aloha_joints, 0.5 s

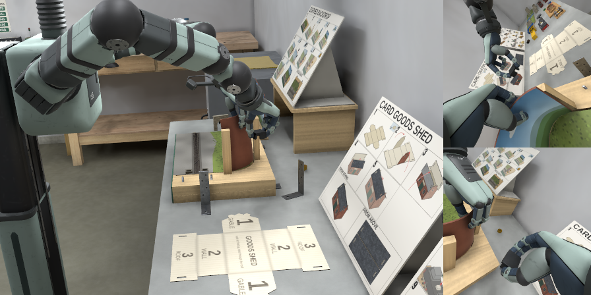R joints 131 39 36 103 17 -14 -39, 546 -146 189, -13 29 -95, 91 42 0, 26, tips 13 17 105, 20 56 105, 5 56 105, -9 37 47. L joints 95 26 93 103 56 14 -73, 512 -26 174, 13 -3 -99, -57 82 -10, 0, tips 13 -32 104, 19 -44 105, 5 -42 105, -8 -31 50. Torso joints 781. Base. Camera 406 -1306 590, 4 94 -35, 100 -6 -5
[1.663, 0.455, 1.621, 1.793, 0.971, 0.243, -1.270, 0.00, 0.013, -0.032, 0.104, 0.019, -0.044, 0.105, 0.005, -0.042, 0.105, -0.008, -0.031, 0.050, 2.295, 0.684, 0.622, 1.790, 0.297, -0.237, -0.681, 0.32, 0.013, 0.017, 0.105, 0.020, 0.056, 0.105, 0.005, 0.056, 0.105, -0.009, 0.037, 0.047, 0.781, 0.000, 0.000, 0.000]

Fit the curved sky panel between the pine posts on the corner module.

[1.660, 0.457, 1.618, 1.791, 0.966, 0.244, -1.276, 0.00, 0.014, -0.042, 0.100, 0.018, -0.040, 0.103, 0.005, -0.038, 0.102, -0.008, -0.032, 0.050, 2.295, 0.684, 0.622, 1.790, 0.297, -0.237, -0.680, 0.13, 0.013, 0.027, 0.103, 0.019, 0.051, 0.104, 0.005, 0.052, 0.104, -0.009, 0.037, 0.047, 0.781, 0.000, 0.000, 0.000]
